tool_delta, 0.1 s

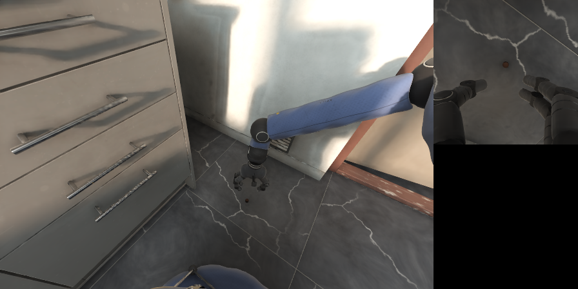R 157 777 474, -1 100 0, -98 -1 17, 67, tips 0 -48 173, 15 43 175, -15 38 174. Base. Head 10 45. Camera 867, 0 71 70, 100 0 0

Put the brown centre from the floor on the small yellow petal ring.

R500500500500500500550t500475504i500530503m500533504 B500500500 E500500
